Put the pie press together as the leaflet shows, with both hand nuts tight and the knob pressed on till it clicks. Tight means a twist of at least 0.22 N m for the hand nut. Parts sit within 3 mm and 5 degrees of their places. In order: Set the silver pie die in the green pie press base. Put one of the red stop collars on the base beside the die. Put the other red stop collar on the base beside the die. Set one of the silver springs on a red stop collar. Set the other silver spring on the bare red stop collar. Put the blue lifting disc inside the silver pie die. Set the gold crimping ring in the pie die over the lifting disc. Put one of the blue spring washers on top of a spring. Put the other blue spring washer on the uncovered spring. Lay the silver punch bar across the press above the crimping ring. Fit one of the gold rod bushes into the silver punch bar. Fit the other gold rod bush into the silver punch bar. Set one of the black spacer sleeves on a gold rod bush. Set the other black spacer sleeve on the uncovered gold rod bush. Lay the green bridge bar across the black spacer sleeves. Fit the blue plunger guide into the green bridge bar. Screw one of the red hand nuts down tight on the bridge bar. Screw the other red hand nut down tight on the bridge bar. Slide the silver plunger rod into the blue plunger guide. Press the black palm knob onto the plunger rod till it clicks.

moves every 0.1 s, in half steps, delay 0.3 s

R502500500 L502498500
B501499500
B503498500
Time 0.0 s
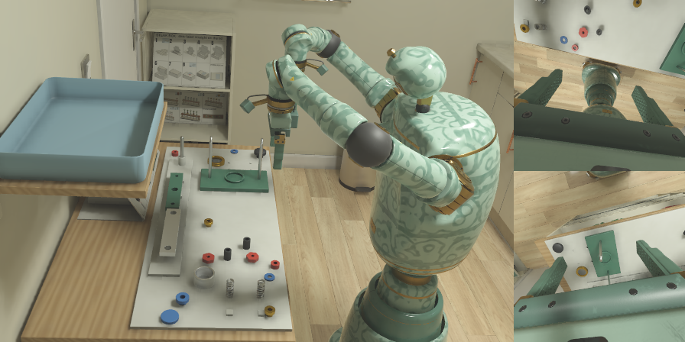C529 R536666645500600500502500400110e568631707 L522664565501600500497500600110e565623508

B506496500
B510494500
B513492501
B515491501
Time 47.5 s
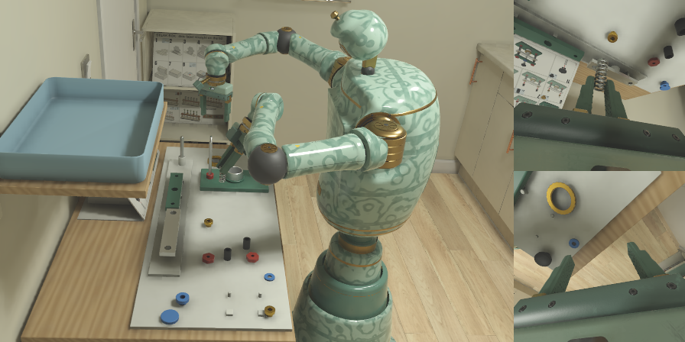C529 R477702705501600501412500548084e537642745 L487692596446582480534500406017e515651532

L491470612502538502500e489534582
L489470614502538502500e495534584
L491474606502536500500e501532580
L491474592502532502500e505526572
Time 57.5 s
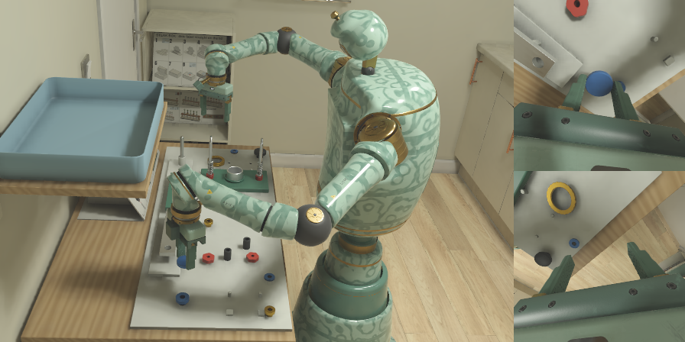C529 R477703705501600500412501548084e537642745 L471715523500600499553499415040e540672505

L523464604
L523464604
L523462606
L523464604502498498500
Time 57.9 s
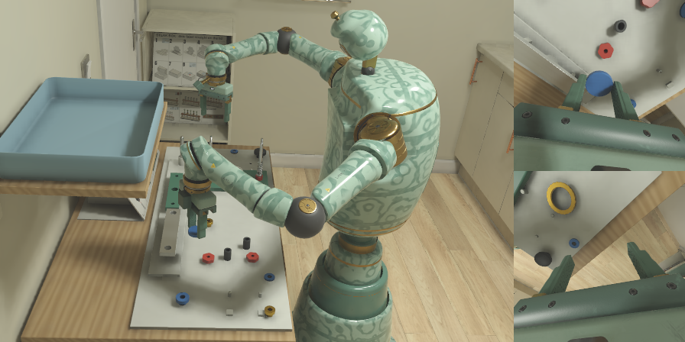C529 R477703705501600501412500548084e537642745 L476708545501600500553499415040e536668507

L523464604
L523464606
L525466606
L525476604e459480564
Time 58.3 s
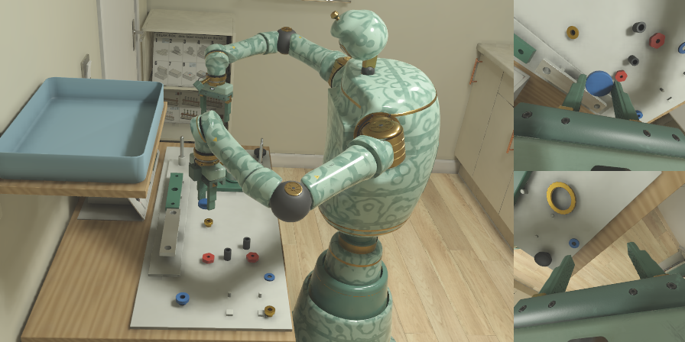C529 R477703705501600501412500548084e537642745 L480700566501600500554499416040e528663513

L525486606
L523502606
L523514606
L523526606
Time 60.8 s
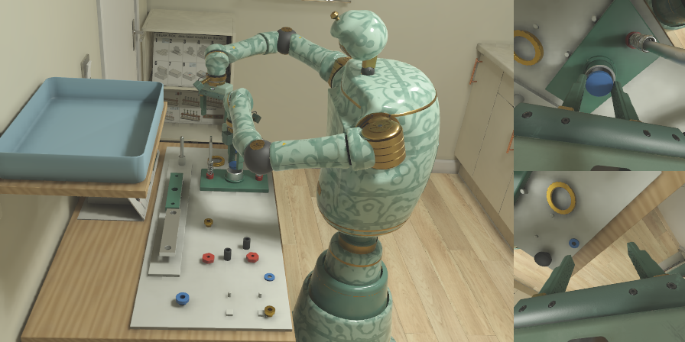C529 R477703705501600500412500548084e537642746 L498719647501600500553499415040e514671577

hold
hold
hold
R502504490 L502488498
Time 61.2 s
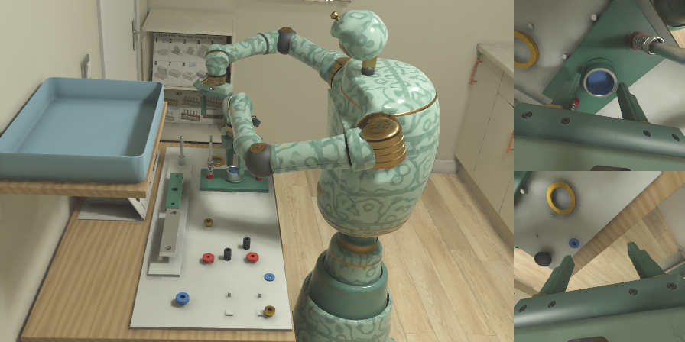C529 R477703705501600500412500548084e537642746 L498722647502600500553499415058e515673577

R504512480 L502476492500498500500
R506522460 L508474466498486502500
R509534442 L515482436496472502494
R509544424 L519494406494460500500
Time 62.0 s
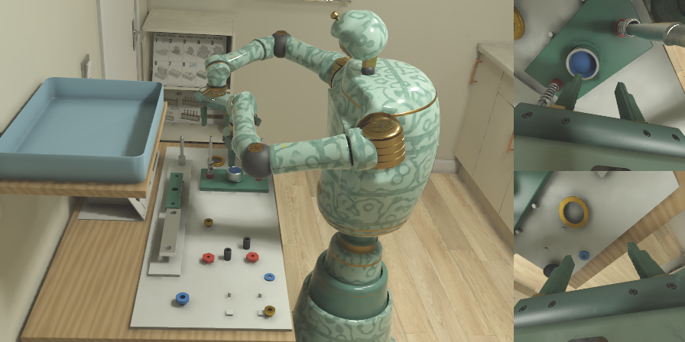C529 R479710694501600501412500548084e532645741 L500717636500600498567499426052e512668565

R504516470 L527506384490448500500e521478400
R504508486 L527504384490448500500
R502502496 L527504384492448498500
L527504382492448498500
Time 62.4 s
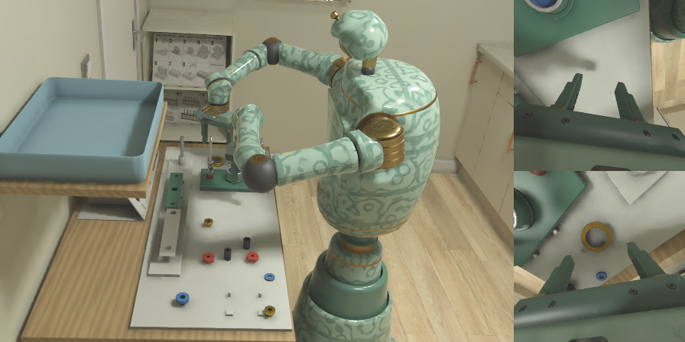C529 R480718680501600501412500548084e525649735 L505718612501600494589496455052e513664543

L527506382492448498500
L527506384492448500500
L527504382492448500500
L529504384492448500500e581492421
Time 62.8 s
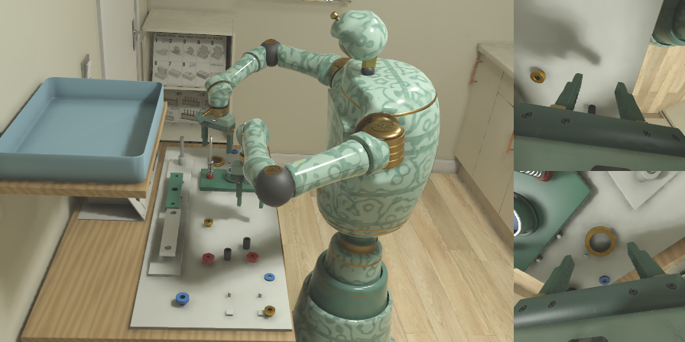C529 R481719678501600501413500548084e524650734 L511719588504599490599495491052e521660522

L527504384492448498500
L527506384492448498500
L527506386490450500500
L527504392490452500500
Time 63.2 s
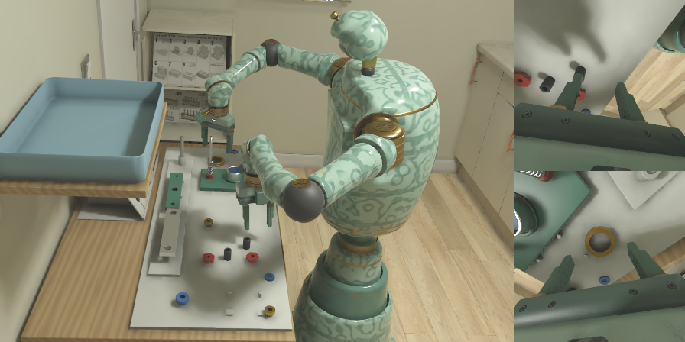C529 R481719678501600501412500548084e524650734 L516720564508599488596496528052e537657503

L523504404492456500500
L517502430494468500500
L510502454496480500500
L504500478498490500500
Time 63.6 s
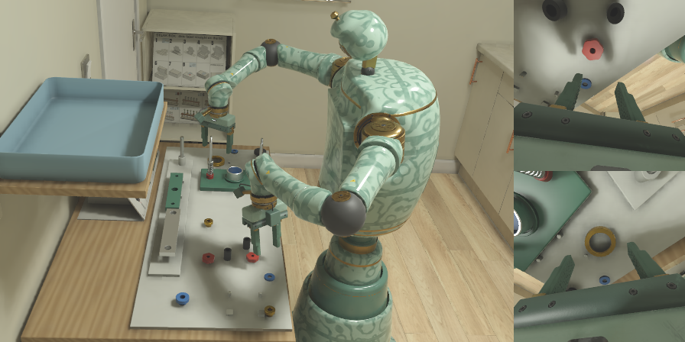C529 R481719678501600501412500548084e524650734 L522721541513598486580498560052e556655491

hold
hold
hold
hold
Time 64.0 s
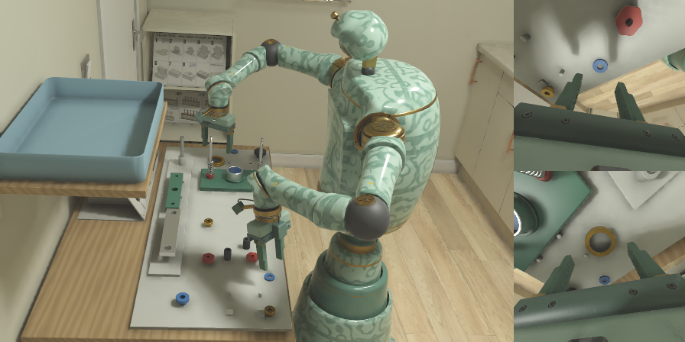C529 R481719678501600501412500548084e524650734 L524722530516598486568499573052e565654487

R502506500
R500518500500498500500
R500534502
R500546502
R502546500
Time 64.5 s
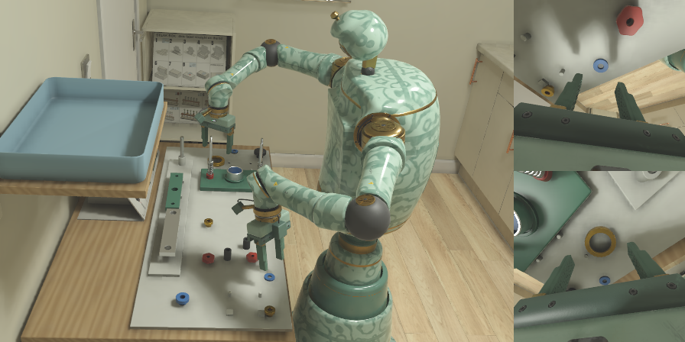C529 R481720678501600501412500548084e524650734 L524722530516598486568500573052e565654487

R502538498
R500526500
R500516500
R500508500
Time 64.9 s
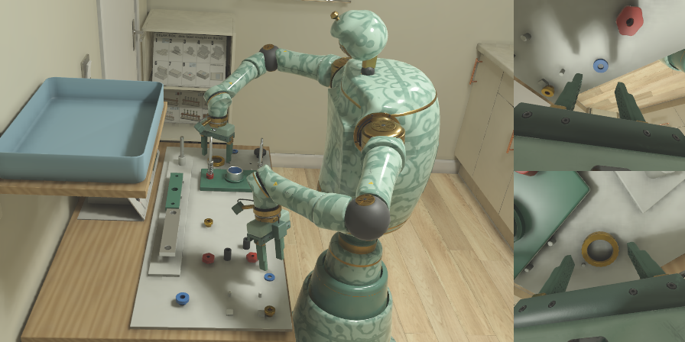C529 R481729679501600501412500548084e524655733 L524722530516598486568500573052e565654487

hold
hold
R502498500498498500465
hold
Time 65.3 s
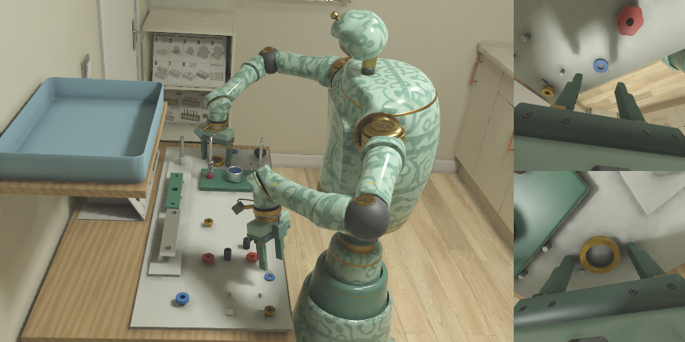C529 R480732679501600501412500548084e524657732 L524722530516598486568500573052e565654487

R502500500500500500500
hold
hold
R500500500
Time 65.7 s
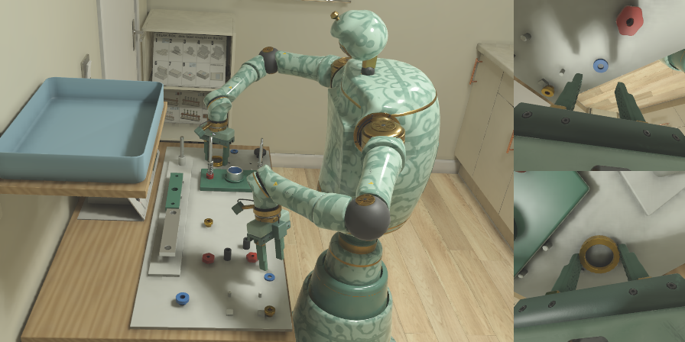C529 R481732679501600500412501547059e524657733 L524722530516598486568500573052e565654487

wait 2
R500488500
R502474498
R506452488
R514436474
R526430452
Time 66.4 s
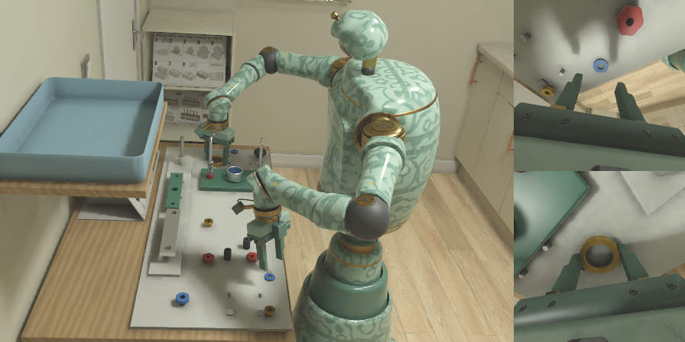C529 R481732679501600500412501547059e524657733 L524722530516598486568500573052e565654487

R537434432502502500500
R543448416
R545466410
R545484414
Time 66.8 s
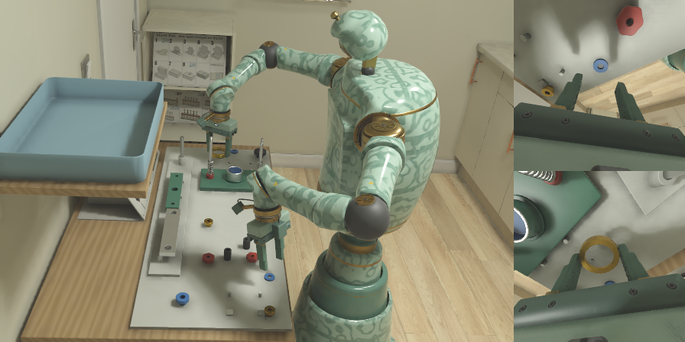C529 R483720673501600500412500547059e523651732 L524722530516598486568500573052e565654487

R541494424498498498500
R531498444
R520500464
R510500484
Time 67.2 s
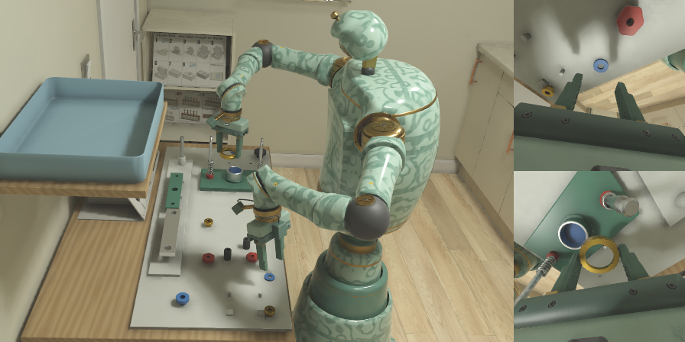C529 R492712655500600502412500548059e516648722 L524722530516598486568500573052e565654487

hold
hold
R500506500
R500516500
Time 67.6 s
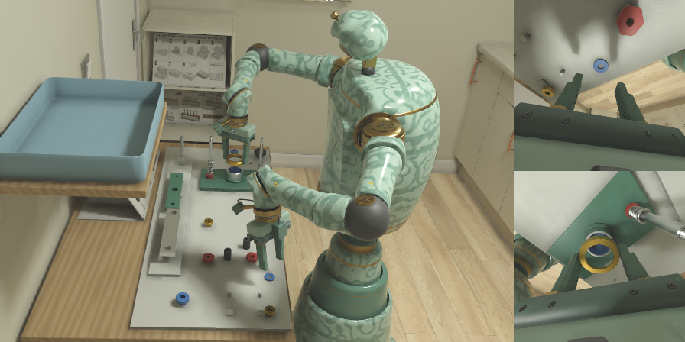C529 R497713647501600501412501547059e513649717 L524722530516598486568500573052e565654487

R502526500
R502532500498500500500
R502528498
R500520500
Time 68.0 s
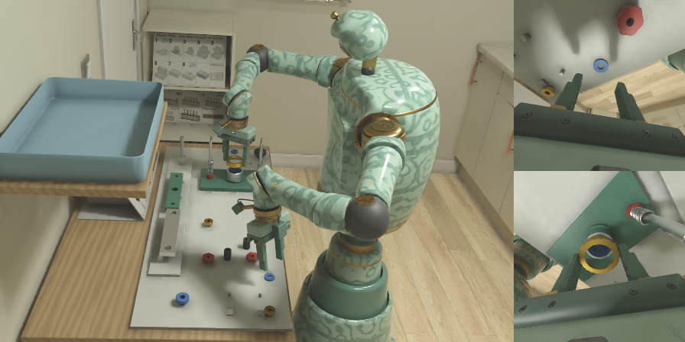C529 R497715647501600501412501547059e513650716 L524722530516598486568500573052e565654487

R500516500
R500512500500500500517
R502506500
R502502500
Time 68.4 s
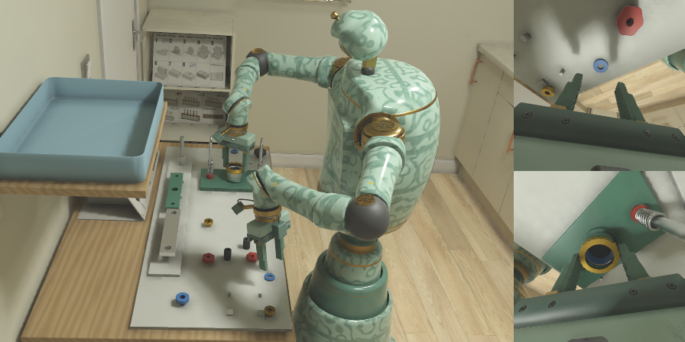C529 R497721647501600500412501547059e513654716 L524722530516598486568500573052e565654487

hold
hold
hold
R502486500
R502474504
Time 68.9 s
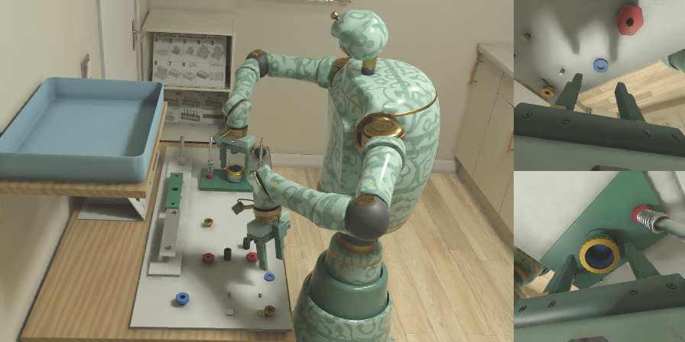C529 R497722647502600500412501547076e513655716 L524722530516598486568500573052e565654487

R500468524
R497470550500500502476
R499480580
R499492602
R499504610
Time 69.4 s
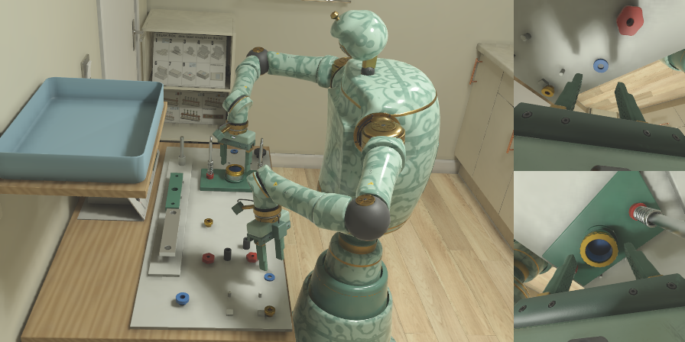C529 R497718648501600500412501547076e514652718 L524722530516598486568499573052e565654487

R499510610
R499516608
R499520608
R499520602
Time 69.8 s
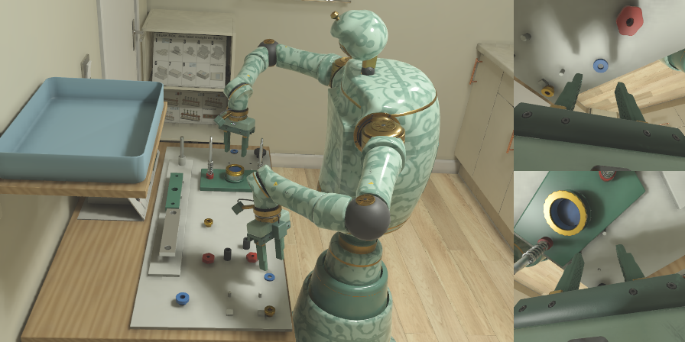C529 R496716668501600500412501547052e524650734 L524722530516598486568499573052e565654487

R499516590
R499512564
R500508540
R500502518
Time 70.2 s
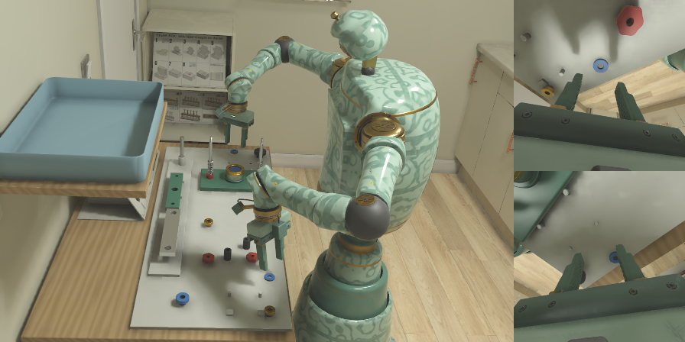C529 R496720690501600499412501547052e539650747 L524722530516598486568499573052e565654487

hold
hold
hold
R500512500
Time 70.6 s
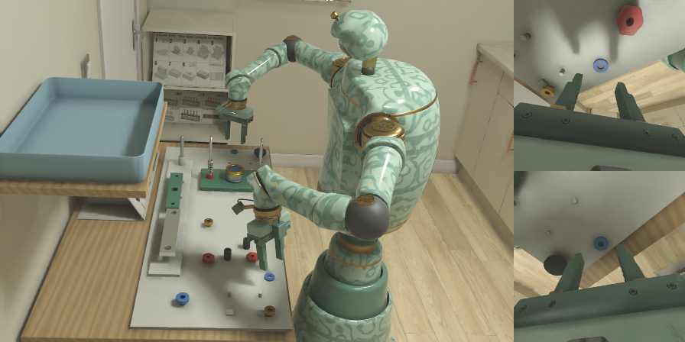C529 R496722700501600500412501547052e545651751 L524722530516598486568500573052e565654487

R500526502
R500540502
R502546502
R502540500
R500526500
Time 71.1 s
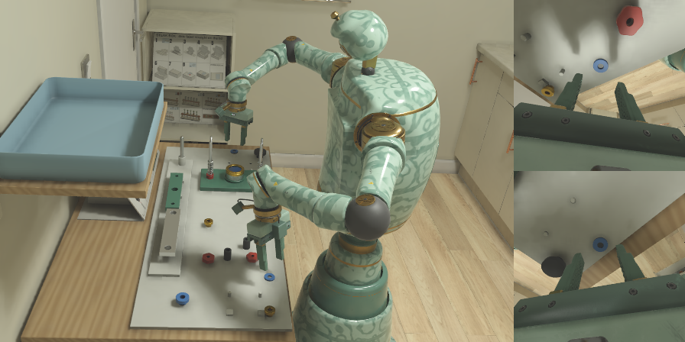C529 R496724700501600500412501547052e545652751 L524722530516598486568500573052e565654487

Re496498498
R500502500
hold
R502500500500500500472
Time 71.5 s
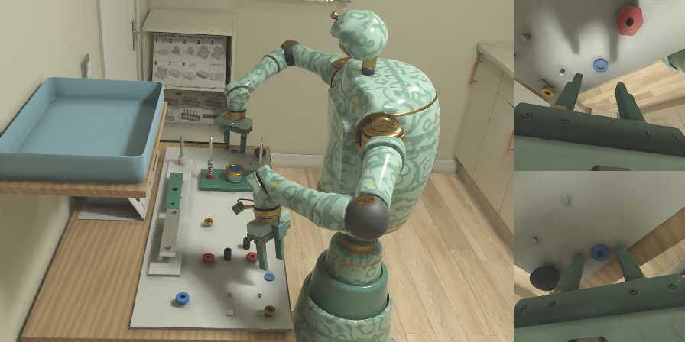C529 R496732700501600500412501547052e544655750 L524722530516598486568500573052e565654487

hold
hold
hold
hold
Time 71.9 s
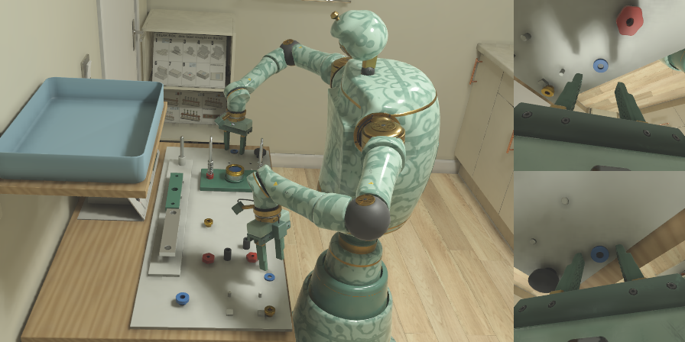C529 R496732700501600500412501547037e543654750 L524722530516598486568500573052e565654487

R500498500500500500495
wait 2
R502500500
R502498500
R502486500
R500470498
R494450484
R488434464
